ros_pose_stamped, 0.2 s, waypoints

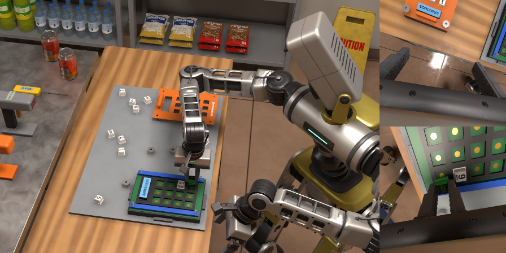R 387 -239 84, -1 0 -100, 73 -69 0, 19. L 540 65 234, 33 -27 -90, -64 -77 0, 110. Base. Camera 1146 654 1472, -45 -55 -70, -79 61 3
right_pose: {position: {x: 0.3873, y: -0.2387, z: 0.0837}, orientation: {x: -0.918, y: -0.396, z: 0.003, w: 0.001}}
right_gripper: {position: 0.0190}
left_pose: {position: {x: 0.5399, y: 0.0647, z: 0.2338}, orientation: {x: 0.918, y: -0.330, z: 0.208, w: 0.075}}
left_gripper: {position: 0.1100}
base: {forward: 0.0000, left: 0.0000, turn_left: 0.000}

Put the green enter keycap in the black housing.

right_pose: {position: {x: 0.3896, y: -0.2358, z: 0.0798}, orientation: {x: -0.925, y: -0.381, z: 0.002, w: 0.001}}
right_gripper: {position: 0.0000}
left_pose: {position: {x: 0.5398, y: 0.0644, z: 0.2340}, orientation: {x: 0.918, y: -0.330, z: 0.208, w: 0.075}}
base: {forward: -0.0003, left: 0.0000, turn_left: 0.000}
